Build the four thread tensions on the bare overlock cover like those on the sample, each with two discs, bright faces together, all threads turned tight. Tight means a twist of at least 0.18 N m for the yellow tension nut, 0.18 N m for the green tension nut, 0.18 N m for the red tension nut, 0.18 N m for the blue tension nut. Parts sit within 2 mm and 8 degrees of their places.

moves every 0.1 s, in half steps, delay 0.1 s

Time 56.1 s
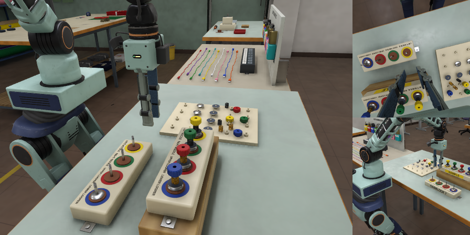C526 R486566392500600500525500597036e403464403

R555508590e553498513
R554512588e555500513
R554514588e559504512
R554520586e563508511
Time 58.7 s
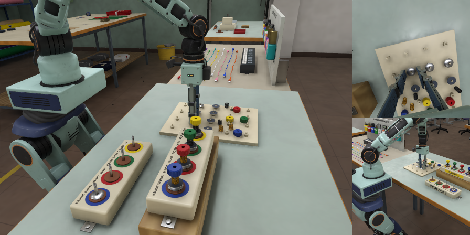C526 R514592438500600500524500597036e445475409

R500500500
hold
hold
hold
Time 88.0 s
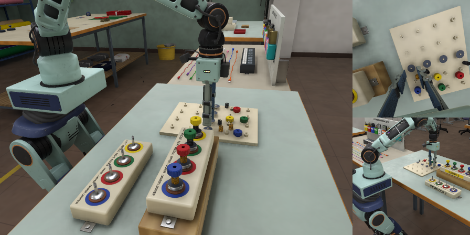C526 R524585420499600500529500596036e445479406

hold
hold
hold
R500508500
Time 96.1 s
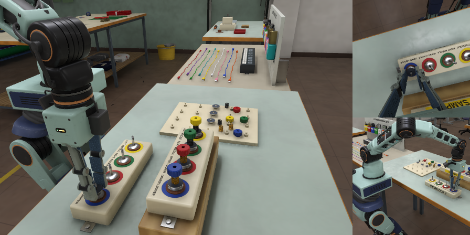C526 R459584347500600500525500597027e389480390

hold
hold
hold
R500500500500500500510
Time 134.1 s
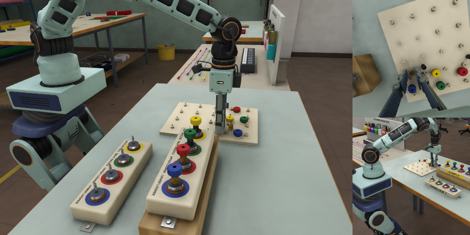C526 R533592421500600500528500596024e454487407

hold
hold
hold
hold
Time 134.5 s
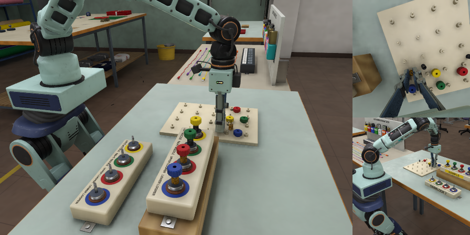C526 R533592421501600500528500596013e453486407

hold
R500486500
R500468500
R498444498
R493424495
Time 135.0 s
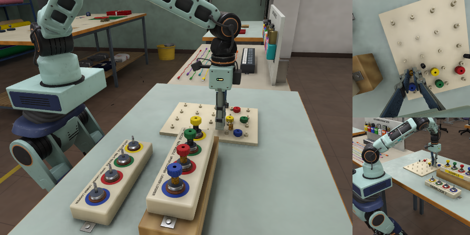C526 R533589421501600500528500596013e452485407

R485412484
R473410472e457462498
R458420461
R448430450
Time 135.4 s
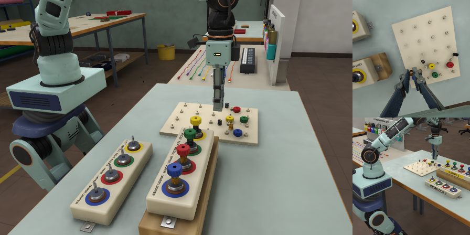C526 R529571417501600500528500596013e445476409

R441444443500498502500
R436458436
R431470431e434480485
R429478431e434486485
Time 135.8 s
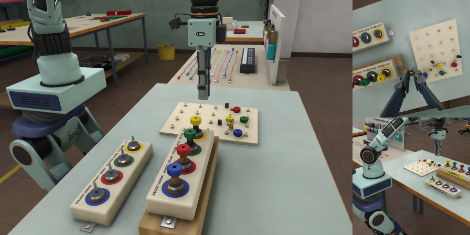C526 R519559407501600500527500596013e430468408

R429486431e437488489
R429492431
R426500428500498502500
R426504428
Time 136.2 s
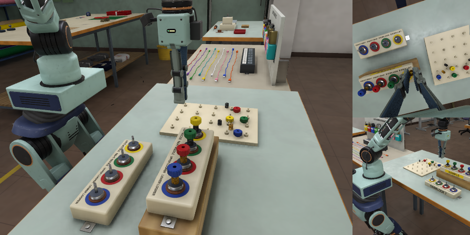C526 R501554390501600500527500596013e416464405

R429510429e447504489
R429514429e449508487
R427518430e453508486
R429522429e455510486
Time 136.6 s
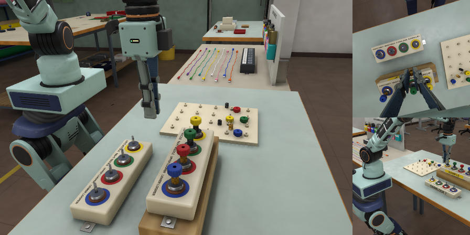C526 R485556374500600500526500596013e404465403

R429528431e459516485
R431532433498498500500e461518485
R436538436
R439544442
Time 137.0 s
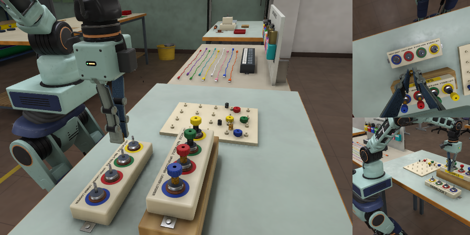C526 R469562359500600500526500597013e395468399

R453548453
R468548469
R483540483
R495528495
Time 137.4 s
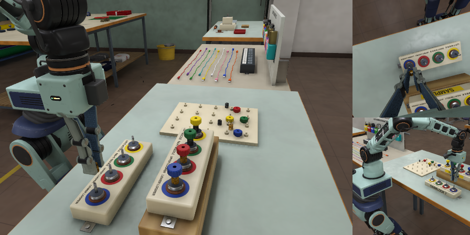C526 R459572348500600500525500597013e390473395

R500512500
hold
R500500500500500500500
hold
hold
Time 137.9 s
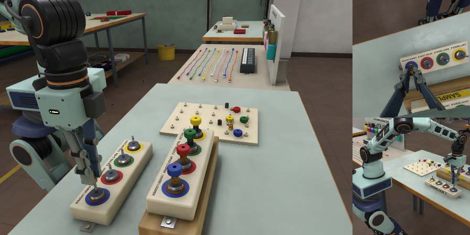C526 R458576347500600500525500597013e390475394

R500502500
R500506502e495508495
R500510502
R500510500
R500510500
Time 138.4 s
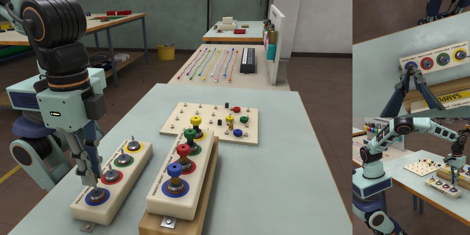C526 R458577348500600500525500597013e389476393

R500512500
R500512500
R500510500
R500510500
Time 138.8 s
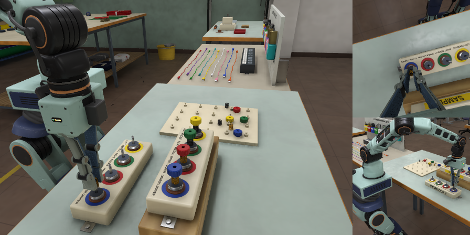C526 R458580348500600500525500597013e389477392

R500512500
R500510500
R500508500
R500506500
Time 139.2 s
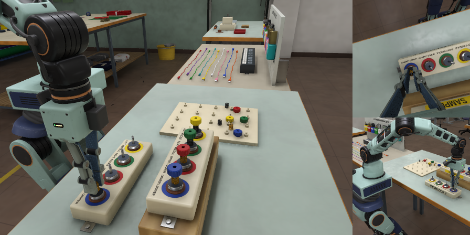C526 R458582348500600500525500597013e390478392

R500506500
hold
hold
hold
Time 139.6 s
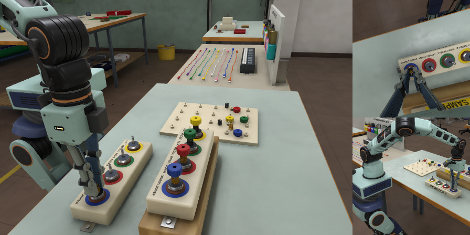C526 R458583348500600500525500597013e390478391

R500500500500500500509
hold
hold
hold
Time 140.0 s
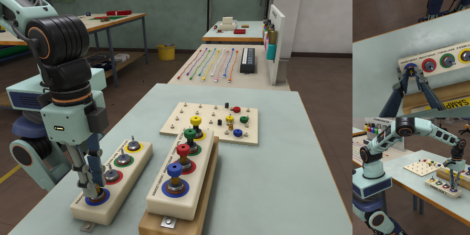C526 R458583348500600500525500597022e390478391

hold
hold
R500484500
R500464502
R507438507500508500500
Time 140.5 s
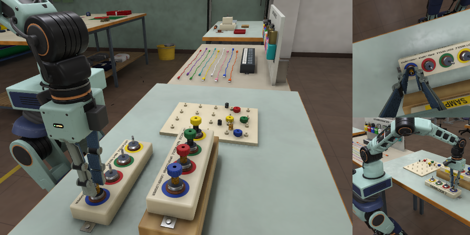C526 R458581348500600500525500597022e390477392

R517420513500516500500e507466525
R536420530500522500500e517464529
R551430548500526500500e530464531
R567444559500526502500
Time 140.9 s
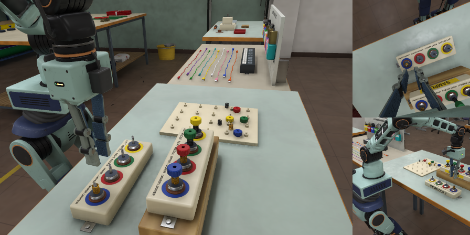C526 R464564353501600500538500592022e391470398

R572458564502526500500
R577470568502526500500
R578476571502526500500
R579484569500526500500e549490514
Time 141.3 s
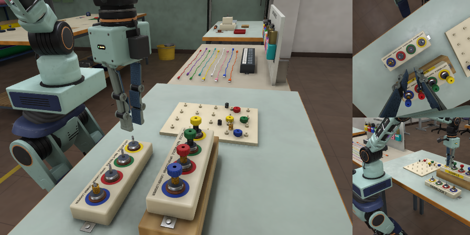C526 R480555367500600500556500583022e402464404

R579490569500526500500e551496511
R580498571500526500500e557500512
R580502573500526500500
R580506571502526498500
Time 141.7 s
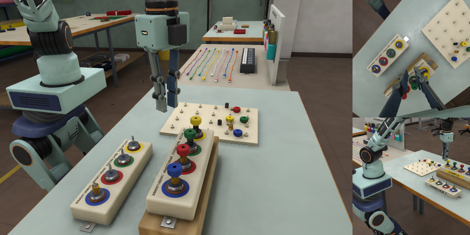C526 R497554383499600500572501570022e414462407

R579510569502526498500
R577518570500526500500
R577522570500526500500e565520511
R577528570500526498500e565526511
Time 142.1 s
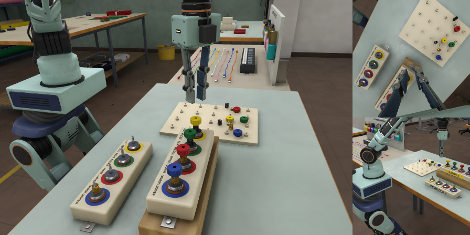C526 R515557399499600500584501554022e429464411

R575534568500526498500
R572542564500526498500
R570550563500526498500
R563562556500526498500
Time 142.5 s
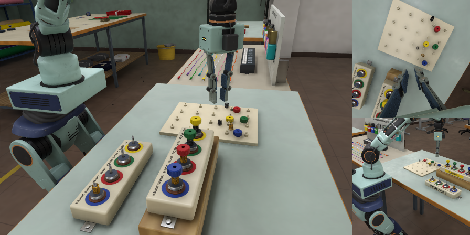C526 R531565414499600500593501536022e445471414

R553570547500524498500e557544512
R538572532500522498500
R521566517500516498500
R508550509502508498500
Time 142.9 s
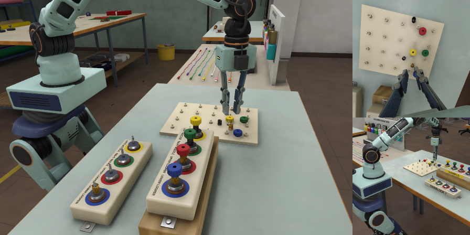C526 R541580422499600499598501519022e458480418

R501532504
R500514500
R500504500
hold
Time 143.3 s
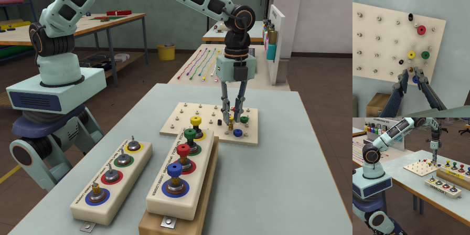C526 R542586423500600500599500517022e461483418

hold
R502508498
R501518496
R499524496
R500524498
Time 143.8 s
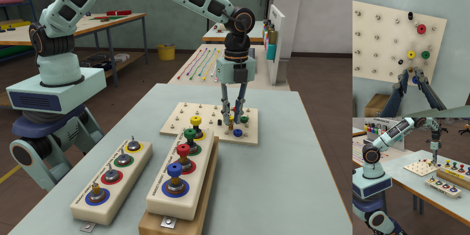C526 R542588423500600500599500517022e461484418

R500518500
R502510502
hold
hold
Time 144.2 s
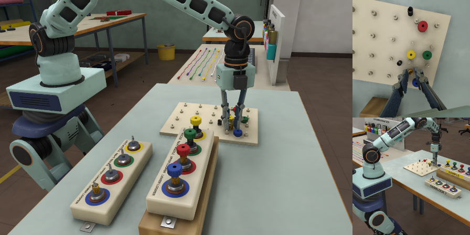C526 R542592423500600500599500517022e462486417

R500500498500502500489
hold
hold
hold
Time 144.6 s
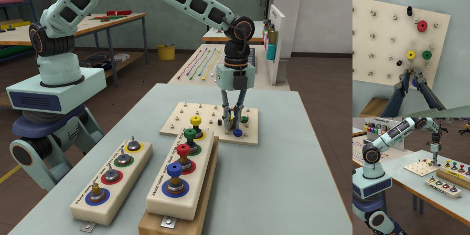C526 R542592423500600500599500516015e462486417

hold
hold
R500484500
R498466500500498500500
R495438497500490500500e479476498
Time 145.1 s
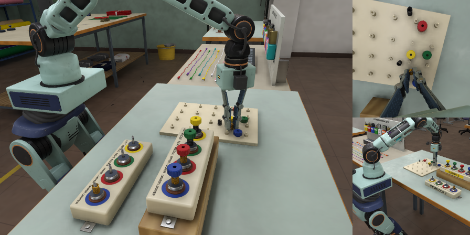C526 R542592423500600500599500516013e462485417

R488418492500482500500e471468495
R474410478500476500500e456458494
R458412469500472500500e445454489
R444426457500472502500e436454485
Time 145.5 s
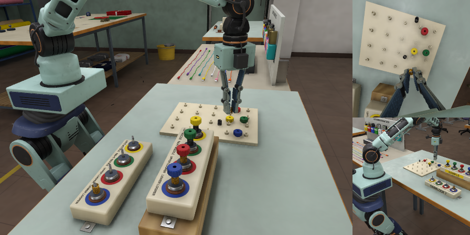C526 R539575420501600500596499528013e455478417

R432438449500470502500e432456482
R425450444500470502500e425462479
R423460443500472502500
R420468439500472502500
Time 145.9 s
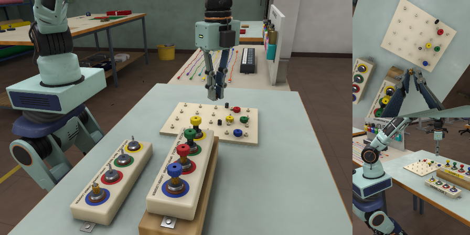C526 R525560410501600500587500549013e439468413

R418476437500472500500
R417484435500472500500e426482485
R417490435500472502500
R417498435500472502500
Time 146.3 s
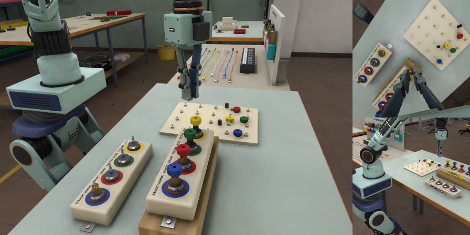C526 R507555396501600500575499567013e422462410

R415502436500470502500
R415508436500470502500e437500487
R415514436500472502500e436506485
R418524437500472500500e440510484
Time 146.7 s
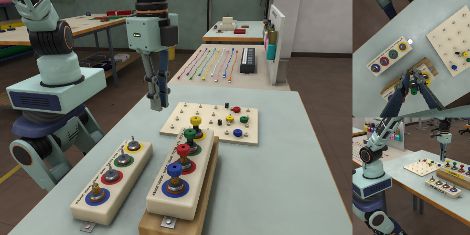C526 R488555382501600500558500582013e408460408

R420532439498470500500e446514481
R423544443498472502500e451520476
R432552447500474502500
R451558462500476500500
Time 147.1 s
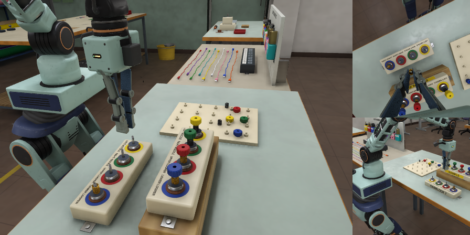C526 R473561370501600500541500591013e395463404

R469558477498480500500
R486546488
R497532496
hold
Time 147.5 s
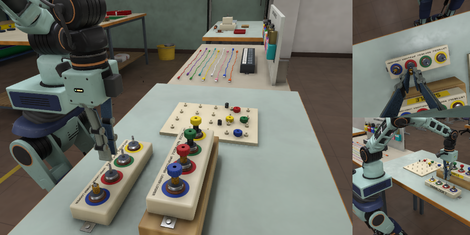C526 R463574362500600500525500597013e391469399

R500504502500500500500
hold
hold
hold
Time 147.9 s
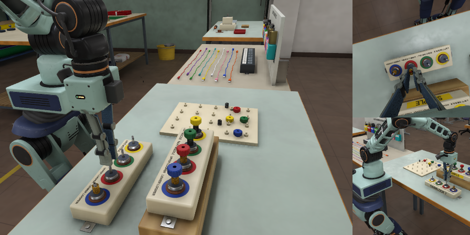C526 R463576362500600500525500597013e391469398

R500502498
R500504498
R500508500
R500510500
R500512500
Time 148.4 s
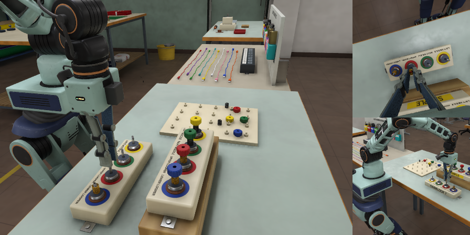C526 R463577362500600500525500597013e391470398

R500512500
R500512500
R500510500
R500510500e497508492
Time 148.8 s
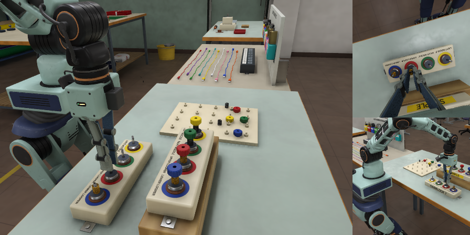C526 R463580362500600500525500597013e392471397

R500512502
R500510500
R500508500
R500506500
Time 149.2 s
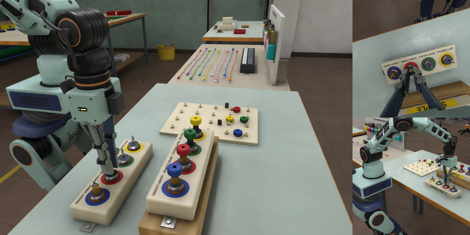C526 R463582362500600500525500597013e392472396

R500504500
R500502500
hold
hold
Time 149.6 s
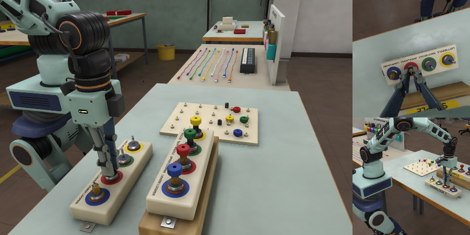C526 R463583362500600500525500597013e392472395

R500500500500500500509
hold
hold
hold
hold
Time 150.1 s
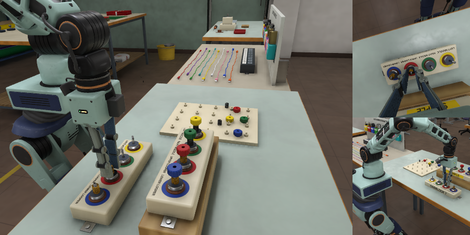C526 R463583362500600500525500597022e392472395

hold
R500486500
R500466502
R505440507
R515424514e499472527
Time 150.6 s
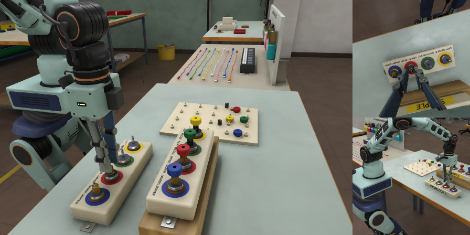C526 R463578362500600500525500597022e391471397

R532422529e509472527
R549430546e525474526
R566444561e536478522
R571460567
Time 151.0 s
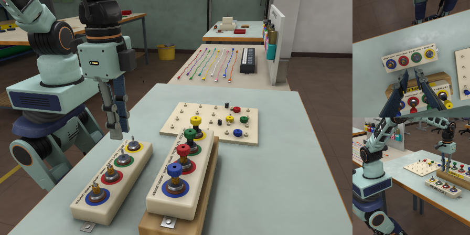C526 R471562370500600500525500597022e393464403

R573472568
R575482570
R578488571e554502505
R578496571e555506500
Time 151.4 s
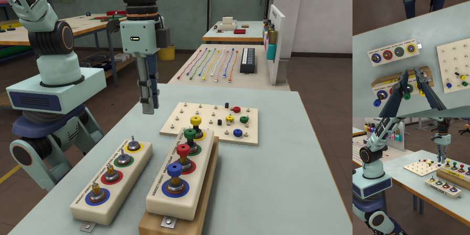C526 R488556386500600500525500597022e404461407

R575502570e559508502
R576506572e562510503
R576512572e566516505
R573520570
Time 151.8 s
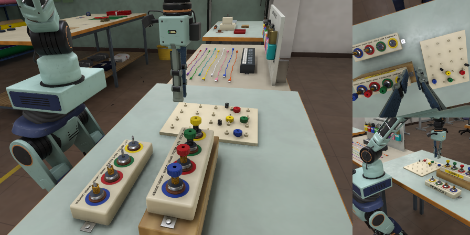C526 R505556402500600500525500597022e418463407

R573526568
R573532568
R570540565e572534507
R566550561e570540508
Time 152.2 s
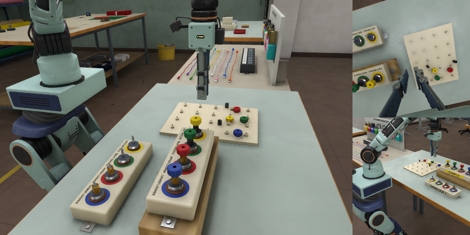C526 R521563417500600500525500597022e434468410

R559562557e567542508
R549568546
R534568533
R520566519
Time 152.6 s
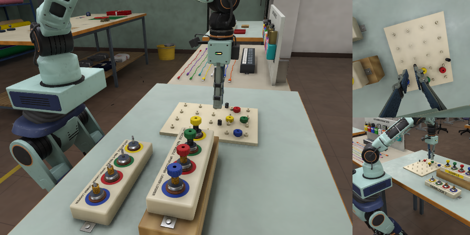C526 R533577429500600500525500597022e450477412

R509548506
R502532502
R500514500
hold
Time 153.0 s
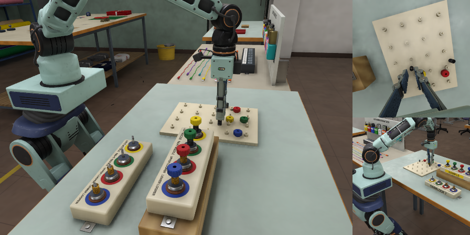C526 R535586430500600500525500597022e455482412

hold
R498508500
R498518502
R500524502
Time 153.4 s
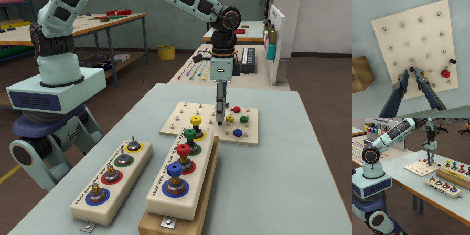C526 R534588430500600500525500597022e455483412

R500524502e505516493
R500516500
R500508498
R500504500
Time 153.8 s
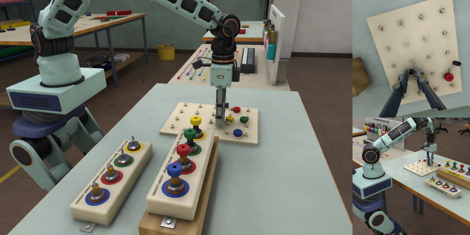C526 R534592431500600500525500597022e456485411

hold
hold
R500500500500500500489
hold
